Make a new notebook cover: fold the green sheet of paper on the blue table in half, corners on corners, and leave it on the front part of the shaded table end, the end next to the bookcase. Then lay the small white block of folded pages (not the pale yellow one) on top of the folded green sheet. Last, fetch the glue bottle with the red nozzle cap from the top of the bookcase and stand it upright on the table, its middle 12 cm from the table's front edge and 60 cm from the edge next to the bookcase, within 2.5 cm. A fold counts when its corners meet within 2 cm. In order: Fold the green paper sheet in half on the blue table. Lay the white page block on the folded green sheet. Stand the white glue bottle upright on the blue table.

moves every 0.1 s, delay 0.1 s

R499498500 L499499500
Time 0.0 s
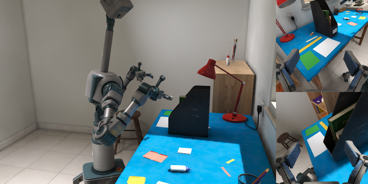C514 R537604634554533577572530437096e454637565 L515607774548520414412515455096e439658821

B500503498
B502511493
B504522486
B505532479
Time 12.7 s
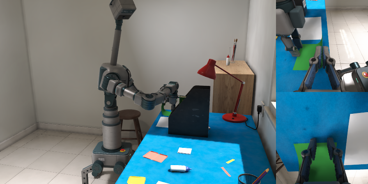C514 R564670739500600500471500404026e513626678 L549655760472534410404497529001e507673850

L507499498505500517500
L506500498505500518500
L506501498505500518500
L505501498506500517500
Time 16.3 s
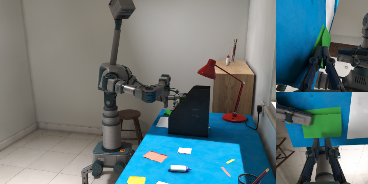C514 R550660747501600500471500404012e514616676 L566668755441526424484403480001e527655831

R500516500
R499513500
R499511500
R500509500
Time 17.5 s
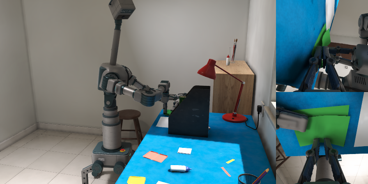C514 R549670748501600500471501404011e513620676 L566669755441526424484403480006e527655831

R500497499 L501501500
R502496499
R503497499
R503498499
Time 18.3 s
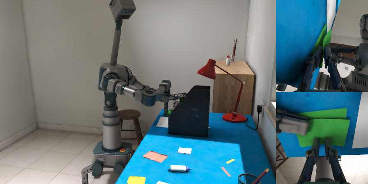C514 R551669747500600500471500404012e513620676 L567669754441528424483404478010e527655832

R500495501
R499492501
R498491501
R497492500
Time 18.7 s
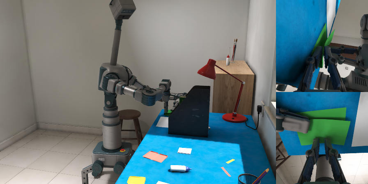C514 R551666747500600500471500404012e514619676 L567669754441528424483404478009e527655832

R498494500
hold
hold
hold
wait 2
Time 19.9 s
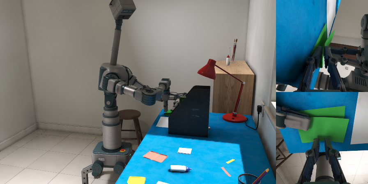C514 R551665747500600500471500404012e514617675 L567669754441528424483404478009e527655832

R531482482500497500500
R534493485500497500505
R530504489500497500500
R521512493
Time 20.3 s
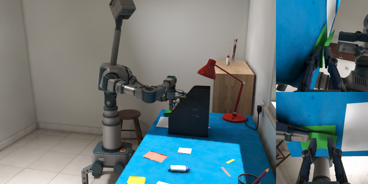C514 R564659739500600500476500403026e515614677 L567669754441528424483404478009e527655832

R510517497500499499500
R501517500
R498514501
R499512500
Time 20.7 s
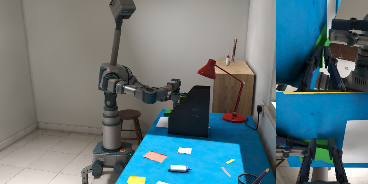C514 R567667738500600501477501403026e515617677 L567669754441528424483404478009e527655832

R499510500
R499508501 L500501500500500500494
R500504501 L500500500500500500494
L499497499
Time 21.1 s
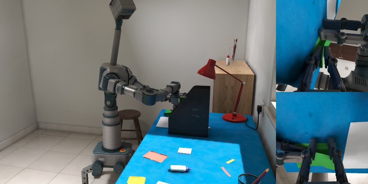C514 R567670738500600500477500403026e514619677 L567669754441528424483404478006e527655832

L500497500
L500496500
R500502500500501500500 L501496500500499499500
R500502500500503500500 L502497500500498499500
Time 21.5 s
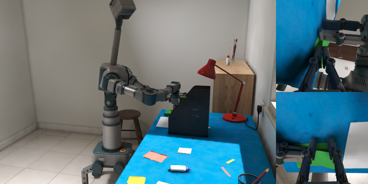C514 R567670738500600500477500403026e515618677 L567668754442528424483404478002e527655832

R500502500500504500500 L503499500500498500500
R499502501501504500500 L502499499499498500500
L501498499499498500500
hold
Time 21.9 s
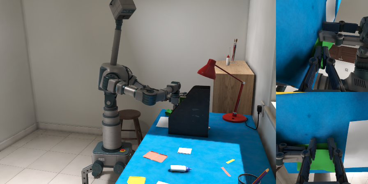C514 R568670738500600500472500404026e515619677 L568668754444528422483404478002e527655832

hold
hold
L499504501
R499501501 L499508501
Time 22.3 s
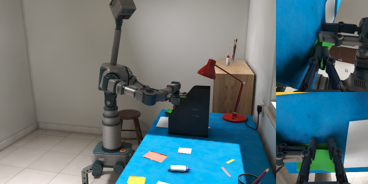C514 R568670738500600500472500404026e515619677 L568668754444527422484404478002e527655832

R500498501 L499506500
R501495500
R502494500
R502497499
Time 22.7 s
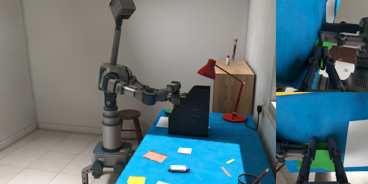C514 R568669738500600500472500404026e515618677 L568668754444526421484404479002e527655832

R502503500
R501506500 L499505500
R500504500 L499501500
L499496500
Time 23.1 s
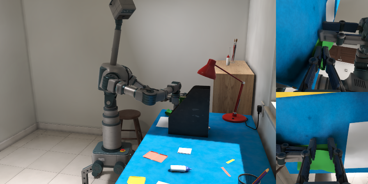C514 R568670738500600501472500404026e515619678 L568668754444527421484404479002e527655832

hold
L499496500
R499502500500500499500 L500498500
L501498500
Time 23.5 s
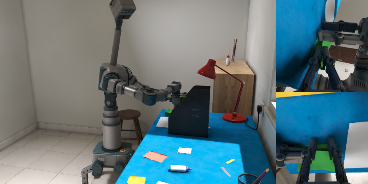C514 R568670738500600500472500404026e515619678 L568668754444527422484404478002e527655832

L502499500500499500500
hold
L500500500
L500502500
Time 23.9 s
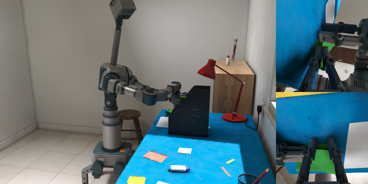C514 R568670738500600500471500404026e515619678 L569668754445527421484404478002e527655832

L500504500
L500506500
hold
hold
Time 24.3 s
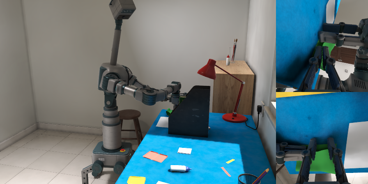C514 R568670738500600500471500404026e515619678 L569668754445526421484404479002e527654831

R500500500
R501497500
R503494499
R505491498
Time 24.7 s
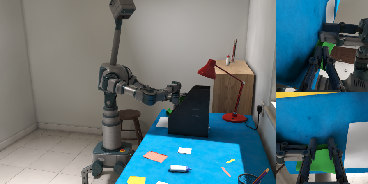C514 R569669738500600500472500404026e515618678 L569668754444526421485403479002e528654831

R506485498
R505478499500500500495
R499468502
R490464506500500500494 L499506500
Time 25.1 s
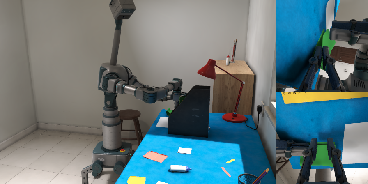C514 R570660737500600500471500404021e516614678 L569668754444526421485403479002e528654831

R476475511
R466492516500500500496
R464504516
R470510514e499505499
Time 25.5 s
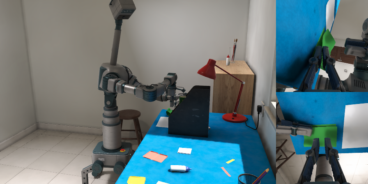C514 R558655744501600500472501404012e515613676 L569668754445526421484403479002e527654831

R482517509
R493520504
R498521501500501501500
R499517500
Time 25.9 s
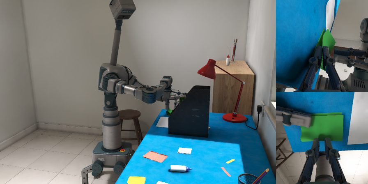C514 R553663746501600500471500404012e515616676 L569668754445526421484403479002e528655831

R499514500
R499511500
R499509500
R499507500
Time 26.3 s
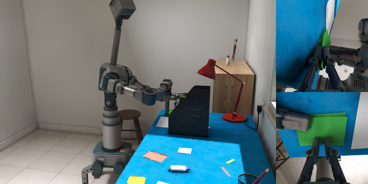C514 R553668747500600500471500404012e514619676 L569668754445526421484403479002e527655831

R499506500
R500505500
hold
R499502499
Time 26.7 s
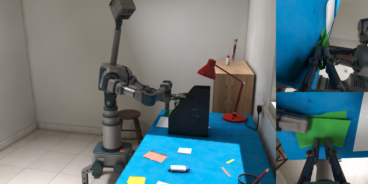C514 R553670747501600500471500404012e514620676 L569668754445526421484403479002e527655831

hold
hold
R499502500500500501516
R500503500500500501532
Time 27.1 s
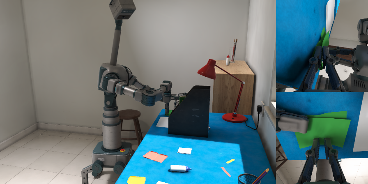C514 R553670747501600500471500404012e514620676 L569668754445526421484403479002e527655831

hold
R499503500500500500537
R499504500
R499504500500500500511
